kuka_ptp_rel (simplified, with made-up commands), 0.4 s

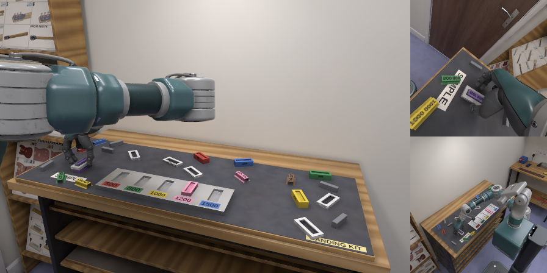R joints 80 29 -97 103 91 -45 -20, 447 94 45, 0 0 -100, 0 100 0, 45, tips 15 17 124, 23 77 126, 6 77 125, -10 40 66, -21 40 59. Torso joints 711. Base. Camera -243 -544 456, 89 30 -36, 32 -95 1

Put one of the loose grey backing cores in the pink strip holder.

PTP_REL {A1 2.95, A2 -2.81, A3 1.17, A4 0.02, A5 2.04, A6 -2.37, A7 1.39}
GRIP(45.2)
SET_torso({t1 2.8})
